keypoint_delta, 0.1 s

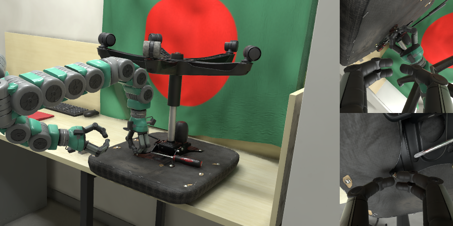R -94 512 1354, 0 100 0, 68 0 -73, 2, tips 0 -12 129, 12 8 130, -12 6 130. L -192 434 1261, 89 13 44, -27 -63 73, 12, tips 0 15 129, 12 -14 130, -12 -14 130. Camera 591, 2 25 97, 100 -7 0

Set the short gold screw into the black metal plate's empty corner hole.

R498502502511500500491500499t500504499i500499499m500499500 L500500500498497504500503497t500500500i500500500m500500500
